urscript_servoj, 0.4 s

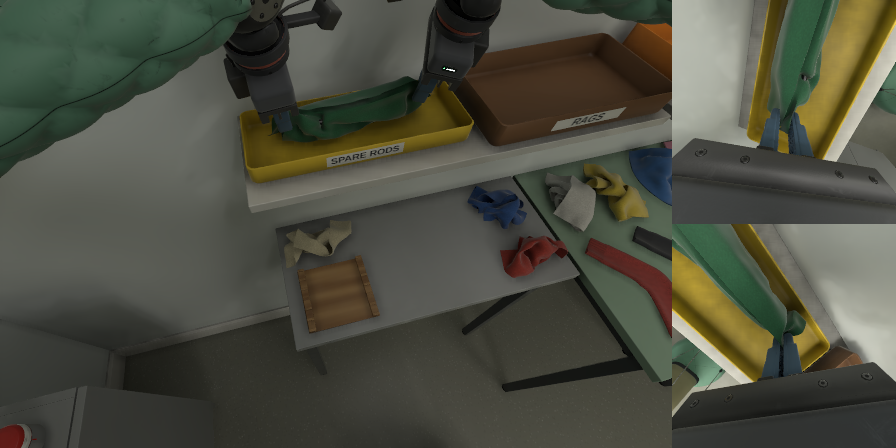R joints 83 30 -80 103 70 -88 3, 815 -3 435, 29 7 -95, 89 -38 24, 2. L joints 85 50 -83 109 76 -83 -28, 807 216 435, 27 -6 -96, -96 -7 -27, 13. Torso joints 846. Base. Camera 417 211 748, 52 -9 -85, -21 -98 -3
servoj([1.4409, 0.5214, -1.3941, 1.7994, 1.2186, -1.5398, 0.0558]) # right
rq_move(250) # right
servoj([1.4892, 0.8735, -1.4506, 1.9007, 1.3299, -1.4404, -0.4841]) # left
rq_move(225) # left
set_torso([0.846])
set_base([0.000, 0.000, 0.0000])

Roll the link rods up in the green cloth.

servoj([1.4305, 0.5266, -1.3971, 1.8208, 1.2215, -1.5473, 0.0716]) # right
rq_move(252) # right
servoj([1.4785, 0.8820, -1.4527, 1.9209, 1.3340, -1.4446, -0.4724]) # left
rq_move(239) # left
